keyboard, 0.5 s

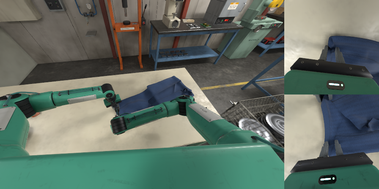R -140 651 245, -13 93 36, 90 -4 43, 22. L -205 654 384, 4 100 2, 90 -4 44, 25. Base. Head -3 52. Camera 1469, 0 78 62, 100 0 0

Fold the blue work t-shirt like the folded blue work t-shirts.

R> d4 w2 x6 L> d3 w1 x6
